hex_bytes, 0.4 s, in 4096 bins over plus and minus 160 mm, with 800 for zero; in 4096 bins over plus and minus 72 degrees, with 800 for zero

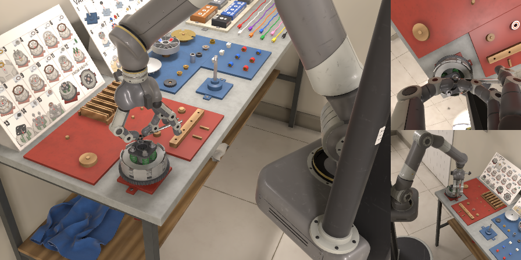R -137 741 927, 0 100 -2, 83 1 56, 8, tips 0 -17 159, 30 95 176, 0 14 161, -30 94 176. Base. Camera 862, 0 61 79, 100 -1 0

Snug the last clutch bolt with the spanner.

7CF8327D07FB7FF6C7FFF800800800800800800800800800800800800800800800
